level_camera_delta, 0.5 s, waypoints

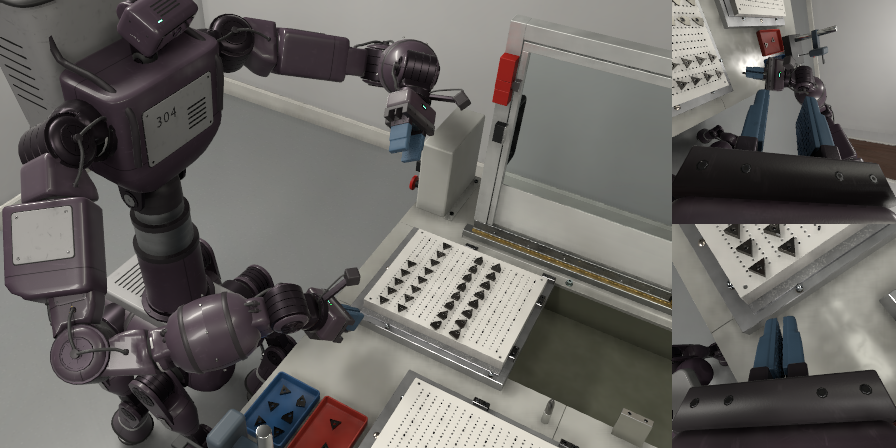R 35 976 838, 67 62 40, 53 -3 -85, 4. L 132 711 1019, -17 48 -86, -63 -73 -28, 30. Camera 1022, 0 66 75, 100 0 0

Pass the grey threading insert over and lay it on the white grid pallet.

R494440497478500469496 L496564412514503535482
